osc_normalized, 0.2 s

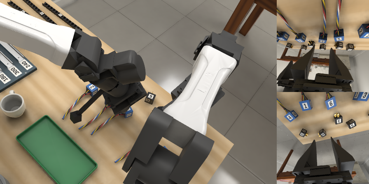R 470 -222 115, 18 -4 -98, 10 99 -3, 48. L 385 -67 74, 52 -21 -83, 39 92 1, 48. Camera 84 -278 699, 49 27 -83, 65 -74 15

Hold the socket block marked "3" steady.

[0.000, 0.000, 0.000, 0.000, 0.000, 0.000, -0.29, 0.011, -0.010, -0.070, 0.006, 0.002, 0.003, -0.29]
